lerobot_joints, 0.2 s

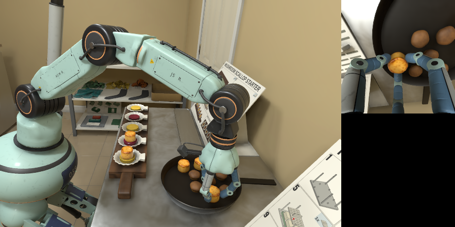R joints 30 39 61 6 71 -82, 533 -302 46, 0 0 -100, 63 78 0, 33, tips 0 -24 146, 21 12 147, -22 12 146. Torso joints 172. Base. Camera 385 -740 466, 5 91 -42, 100 -2 7
{"j1.pos": 29.5, "j2.pos": 39.2, "j3.pos": 60.5, "j4.pos": 5.9, "j5.pos": 70.7, "j6.pos": -82.3, "grip.pos": 23, "thumb_x.pos": 0.0, "thumb_y.pos": -24.1, "thumb_z.pos": 146.3, "index_x.pos": 21.5, "index_y.pos": 12.2, "index_z.pos": 146.6, "middle_x.pos": -21.8, "middle_y.pos": 12.5, "middle_z.pos": 146.0, "t1.pos": 171.7, "forward.pos": 0.0, "left.pos": 0.0, "turn_left.pos": 0.0}

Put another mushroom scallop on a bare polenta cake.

{"j1.pos": 29.0, "j2.pos": 34.5, "j3.pos": 64.1, "j4.pos": 5.7, "j5.pos": 71.8, "j6.pos": -81.1, "grip.pos": 13, "thumb_x.pos": 0.0, "thumb_y.pos": -19.9, "thumb_z.pos": 144.9, "index_x.pos": 15.4, "index_y.pos": 8.7, "index_z.pos": 144.1, "middle_x.pos": -15.4, "middle_y.pos": 9.1, "middle_z.pos": 144.0, "t1.pos": 171.8, "forward.pos": -0.3, "left.pos": 0.2, "turn_left.pos": 0.0}
